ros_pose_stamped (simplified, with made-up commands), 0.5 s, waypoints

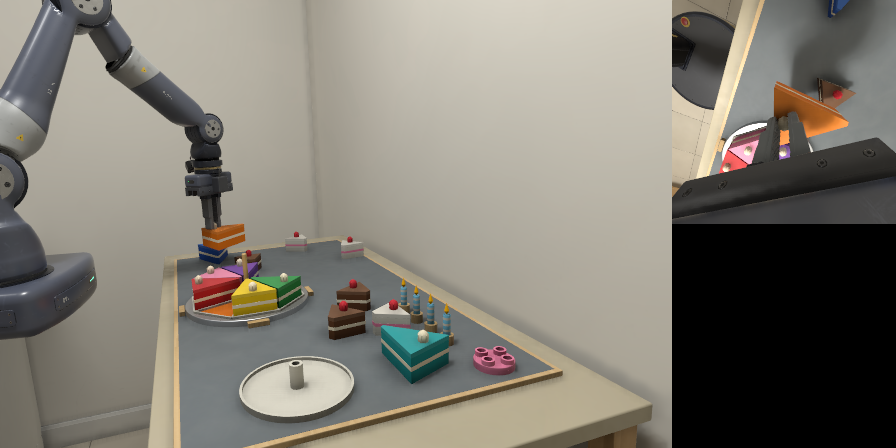R 398 277 154, 0 0 -100, 61 79 0, 14. Base. Camera 540 -864 348, 13 97 -19, 99 -15 -5
pose: {position: {x: 0.3979, y: 0.2769, z: 0.1538}, orientation: {x: -0.322, y: -0.947, z: -0.001, w: 0.002}}
gripper: {position: 0.0137}
base: {forward: 0.0000, left: 0.0000, turn_left: 0.000}

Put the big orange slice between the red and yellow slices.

pose: {position: {x: 0.3805, y: 0.0920, z: 0.1658}, orientation: {x: -0.191, y: -0.982, z: -0.001, w: 0.003}}
gripper: {position: 0.0094}
base: {forward: -0.0002, left: 0.0001, turn_left: 0.000}
